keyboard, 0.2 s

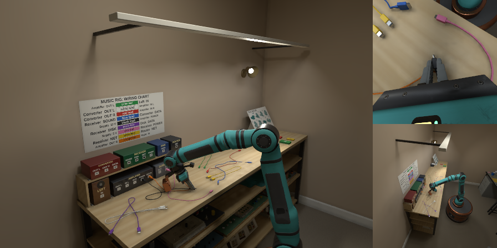R 24 716 1305, 52 85 3, 7 0 -100, 11. Camera 733, 0 24 97, 100 1 0

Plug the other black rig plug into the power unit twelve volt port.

> r3 x11
